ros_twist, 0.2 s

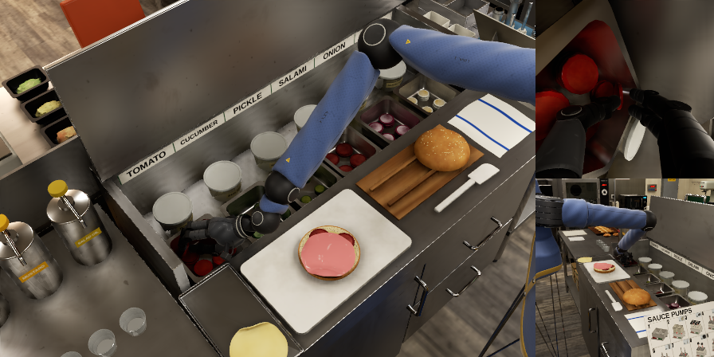R 993 40 69, 81 24 -54, 51 16 84, 12, tips 0 -18 176, 15 17 178, -15 17 178. Base. Camera 379 702 1369, 30 -57 -77, -92 -39 -7

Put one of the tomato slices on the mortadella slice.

twist: {linear: {x: 0.030, y: 0.010, z: 0.020}, angular: {x: 0.02, y: -0.16, z: 0.03}}
gripper: {position: 0.013}
thumb: {thumb_x: 0.000, thumb_y: 0.000, thumb_z: 0.000}
index: {index_x: 0.000, index_y: 0.000, index_z: 0.000}
middle: {middle_x: 0.000, middle_y: 0.000, middle_z: 0.000}
cmd_vel: {linear: {x: 0.000, y: 0.000}, angular: {z: 0.00}}
